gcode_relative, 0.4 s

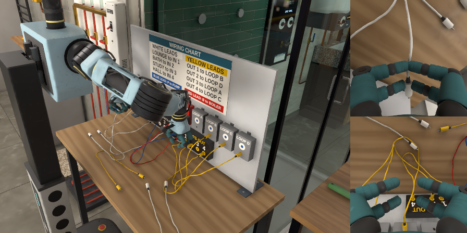R 359 -341 203, 4 1 -100, 0 100 1, 25, tips 19 -20 109, 19 21 109, -19 20 109, -19 -20 109. L 381 220 108, 4 2 -100, -55 84 0, 0, tips 19 5 108, 19 -6 108, -19 -12 107, -19 11 107. Base. Camera -268 -1089 884, 55 68 -49, 78 -62 1

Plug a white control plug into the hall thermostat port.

T1 G91 G1 X0.0 Y0.0 Z0.0 A0.0 B0.0 C0.0 S24.9
T2 G91 G1 X43.1 Y-19.2 Z50.3 A-0.1 B0.6 C-24.3 S0.0
